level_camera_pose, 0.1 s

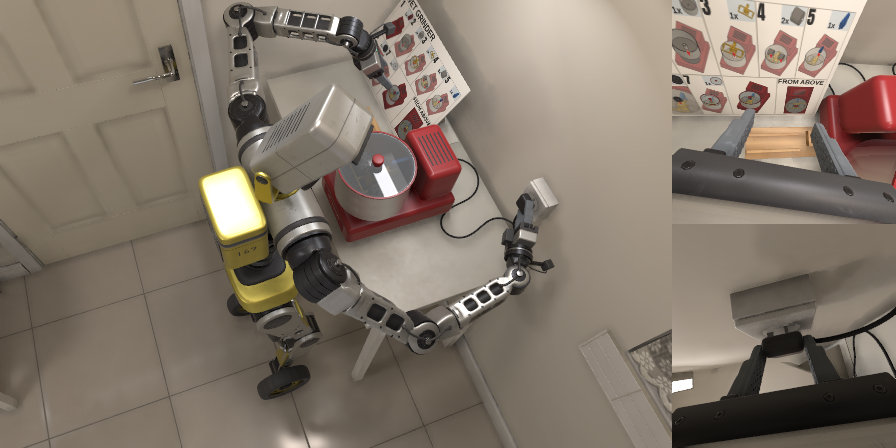R 600 1291 725, 27 0 96, -1 100 0, 47. L 233 1236 1121, 57 82 9, 16 0 -99, 70. Base. Camera 1491, 7 89 46, 100 -7 0
R650823431527500596499600500047 L558809530557582509516500401070 B500500500

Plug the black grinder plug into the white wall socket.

R653823432530500595499600500037 L559809530557582509516500401070
